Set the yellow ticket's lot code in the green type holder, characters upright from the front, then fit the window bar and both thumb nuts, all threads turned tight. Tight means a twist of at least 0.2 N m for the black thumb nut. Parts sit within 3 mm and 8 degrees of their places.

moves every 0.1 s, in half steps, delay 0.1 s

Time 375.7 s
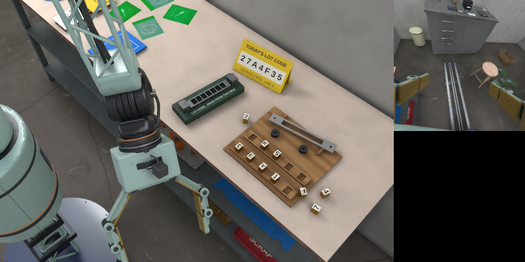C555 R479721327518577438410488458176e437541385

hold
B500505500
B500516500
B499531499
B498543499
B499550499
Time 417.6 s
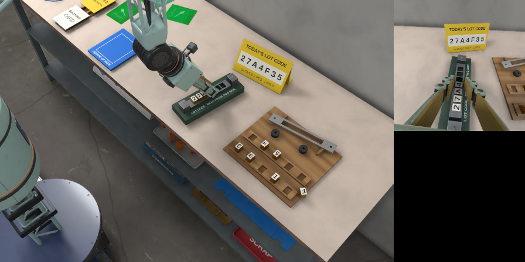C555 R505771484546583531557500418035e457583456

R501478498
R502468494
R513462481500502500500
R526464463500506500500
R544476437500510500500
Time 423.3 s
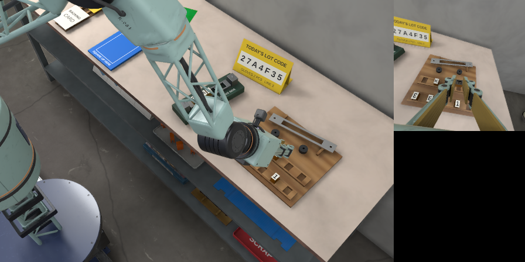C555 R558757413556574538569484430021e460589393

R454504575500428487500
R454502575500426487500
R454500575498424487500
R452502574497422486500
R454504575497422486500
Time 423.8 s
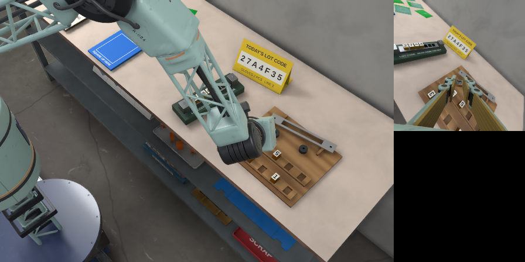C555 R544756435526570567595471494021e464596394

R454502573494420487500
R454502573491418490500
R454502575488414491500
R454504575486412493500
R454502573482414496500
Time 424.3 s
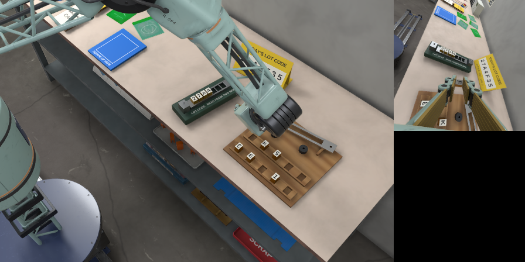C555 R532757455482575564568463563021e472603410

R454502573480414497500
R455502571477414498500
R459502566474418501500
R462502563473424503500
R462506563471426504500
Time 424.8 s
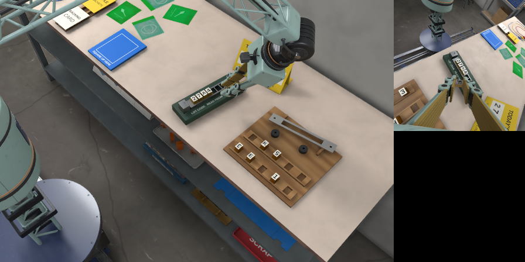C555 R520757473449584520500478597021e474608446

R461510560470428506500
R468514552470438506500
R478520537476456506500
R486520520488476504500
R495518509497490503500
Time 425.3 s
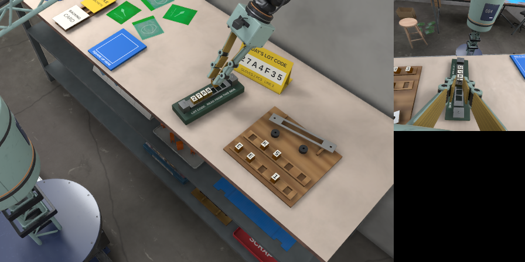C555 R512760487449580468446500584021e469618481

R497512501
R500508500
hold
hold
hold
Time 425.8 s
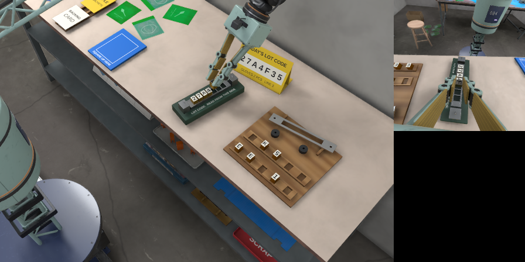C555 R511763488449579465443500582021e470621484

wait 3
R499504502
R499508502
R500516500
R500524500
R500530500
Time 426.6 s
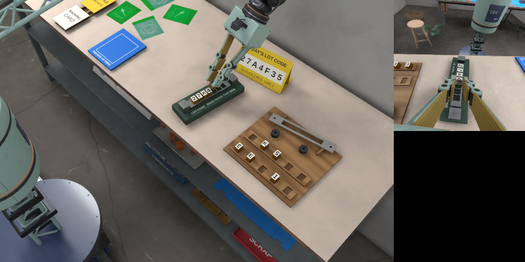C555 R511764489449579464443500582021e470622485

R500528500501500498500
R502518501
R500510500
R500504500
hold
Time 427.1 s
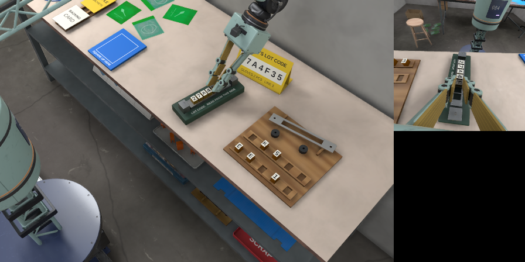C555 R511771489450579465443500582021e471626485

hold
R500502500500500500513
hold
hold
hold
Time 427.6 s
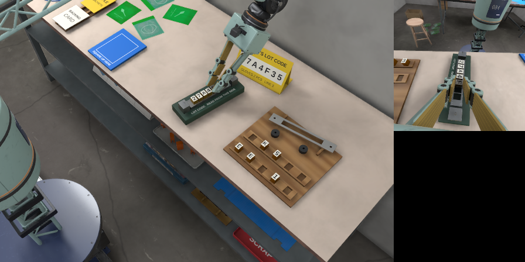C555 R511771489450579465443500582025e471626485

R500498500
R500494500
R501484498498498499500
R503472492496494499500
R506464477494480493500
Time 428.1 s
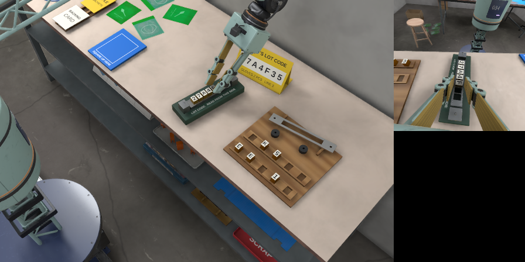C555 R511769488450579464442501582035e471625485

R512462455489458490500
R516468438483440487500
R523480425481426487500
R525490420484418492500
R526494418485416499500
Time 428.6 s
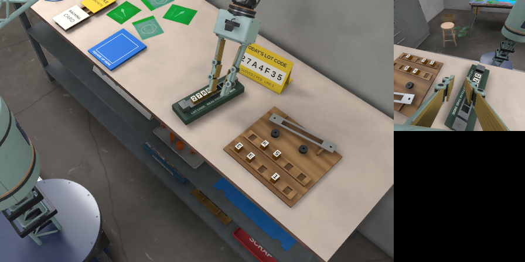C555 R515761475477578441415513551035e461609490

R526498418490418505500
R525498420497422509500
R523498419502426513500
R523500419505430515500
R521508420511436517500
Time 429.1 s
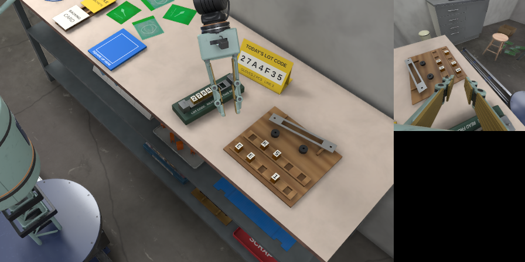C555 R522761452520575437403508479035e455593483

R520518422513442517500
R516530433513452516500
R512540451510464512500
R507538470506480507500
R505534487504492501500
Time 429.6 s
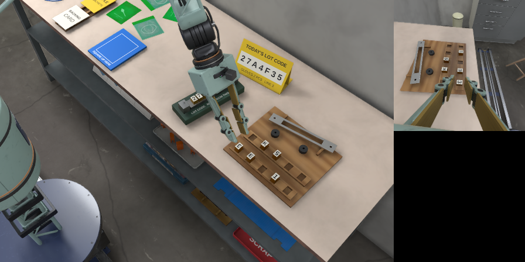C555 R526767434535584459424500435035e458585459

R501524498502498501500
R500512500
R500504500
hold
hold
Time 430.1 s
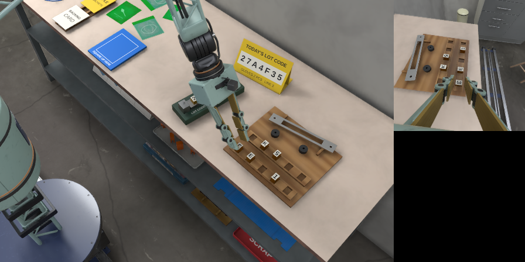C555 R527772432536585461427500432035e461588457

hold
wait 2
R500502500
R503506499
R503514499
R500520500
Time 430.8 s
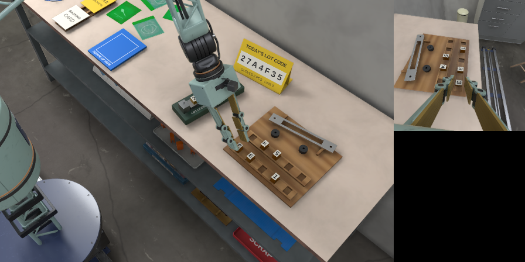C555 R527773432536585461426500432035e461589457

R500518500
R500510500498500499482
R500504500
hold
hold
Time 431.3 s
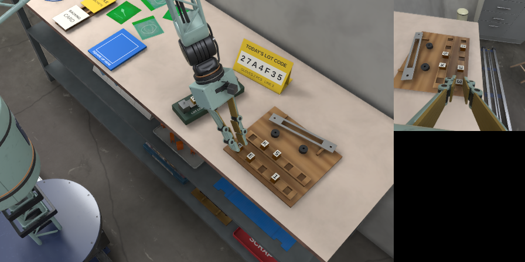C555 R527776432536585461426500432022e463592457

hold
R500500500501500498492
R500498500
R500494500
R500484500
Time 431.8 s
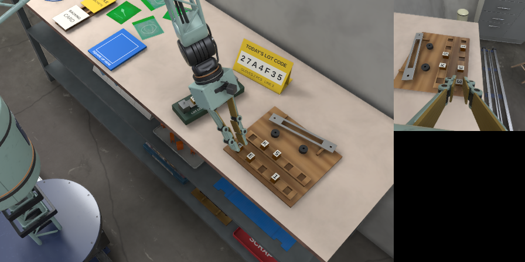C555 R527776432537584461426501432021e463592457

R500462500499500502504
R499442504500502500500
R496430516499510497500
R493432531496520494500
R491448552490534488500
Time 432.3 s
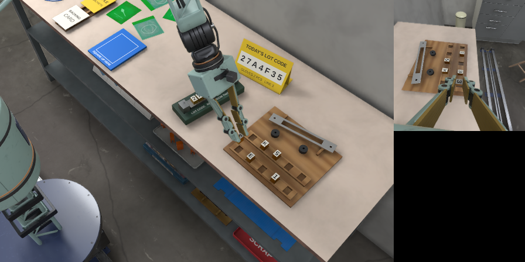C555 R527763434536584459423502436021e456583457

R487470570487548484500
R485488582487558483500
R484498584492562482500
R484502584496564482500
R482504583502568484500
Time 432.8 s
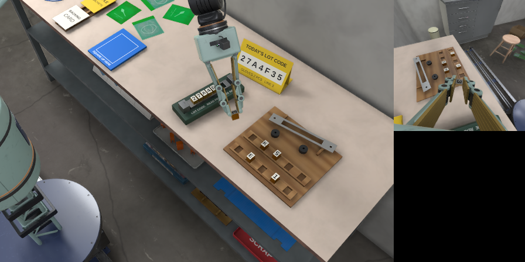C555 R524756451525576440404510474021e452587480

R482504585507572488500
R482504585511574493500
R482504583517576500500
R482504583522578504500
R484510579524574509500
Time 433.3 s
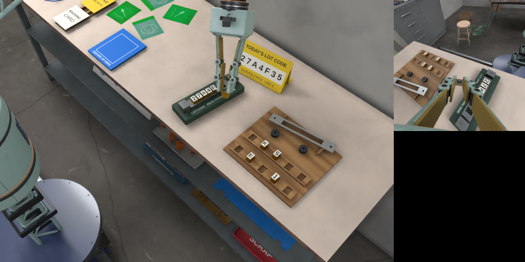C555 R518757477485580442413518547021e457602491

R485516571525566513500
R492520550521548512500
R495522530516530510500
R497520514
R497516503504506501500
